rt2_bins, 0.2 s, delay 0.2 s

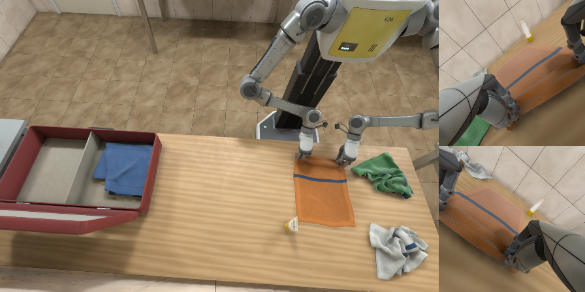R 445 -124 26, 9 -1 -100, 99 -10 9, 0, tips 17 42 135, 25 56 136, 9 56 135, -11 51 131. L 466 72 24, 10 -1 -99, -99 11 -10, 0, tips 17 -40 134, 25 -54 136, 2 -54 134, -11 -50 131. Base. Camera 969 -557 1117, -45 -2 -89, -6 100 1

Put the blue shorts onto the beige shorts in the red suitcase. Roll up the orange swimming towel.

0 118 127 133 129 140 134 255 128 128 128 128 128 128 128 128 128 128 128 128 113 127 133 128 135 134 255 128 127 128 128 128 128 128 128 128 128 128 128 128 128 128
